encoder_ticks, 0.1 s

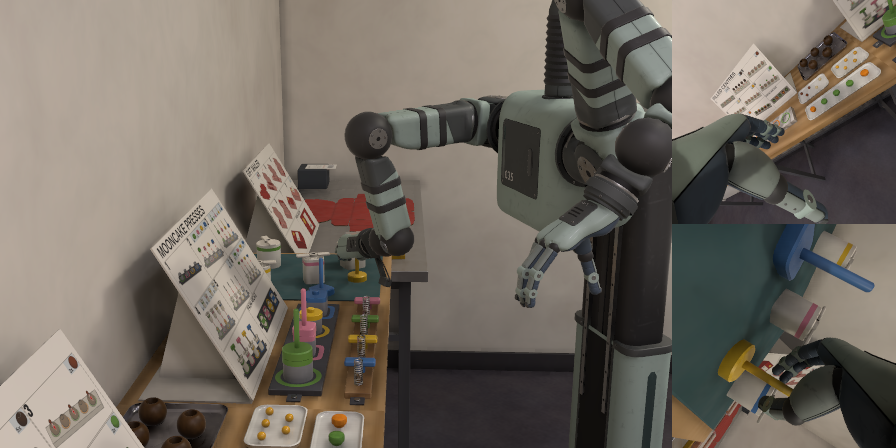R joints 95 -9 1 118 72 10 38, 319 -423 49, -43 -79 -44, 88 -48 0, 26, tips 13 20 105, 20 58 106, 5 58 105, -8 34 55. L joints 156 11 -82 126 -62 -16 -48, 307 471 273, 0 0 -100, -100 0 0, 81, tips 13 10 103, 18 -89 104, 3 -89 105, -11 -90 102. Torso joints 808. Base. Camera 805 1329 625, -23 -94 -26, -97 25 -2
3127,1941,2058,3395,2866,2162,2482,26,13,20,105,20,58,106,5,58,105,-8,34,55,3828,2171,1112,3478,1341,1870,1498,81,13,10,103,18,-89,104,3,-89,105,-11,-90,102,808,0,0,2048

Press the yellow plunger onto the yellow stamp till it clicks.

3178,1925,2083,3422,2869,2133,2468,26,13,20,105,20,58,106,5,59,105,-8,34,55,3828,2171,1111,3478,1341,1869,1498,81,13,10,103,18,-89,104,3,-89,105,-11,-90,102,808,0,0,2048
